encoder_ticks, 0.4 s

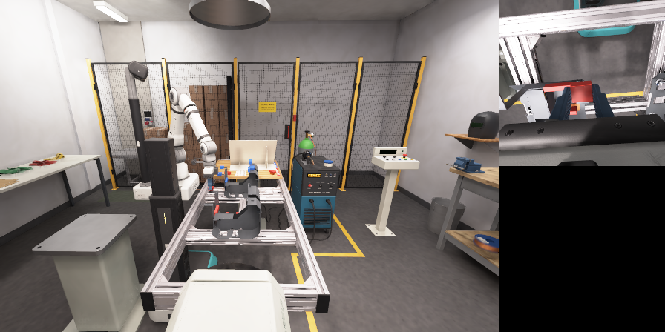R joints 133 15 126 0 39 -44, -217 -294 179, 0 0 -100, 100 1 0, 31. Torso joints 605. Base. Camera -1297 -544 638, 95 3 -30, 3 -100 0
3565,2223,3480,2049,2488,1548,31,605,0,0,2048

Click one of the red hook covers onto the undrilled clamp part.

3566,2233,3488,2049,2471,1541,0,605,0,0,2048
